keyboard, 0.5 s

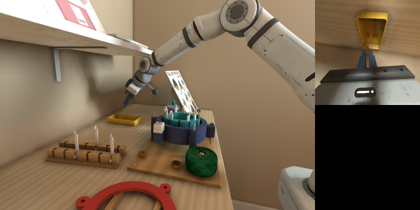R -148 171 810, -50 79 34, -25 25 -94, 8. Base. Camera 1060, 1 22 98, 100 -3 0

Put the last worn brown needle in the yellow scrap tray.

> d2 f28 w1 e1 x2
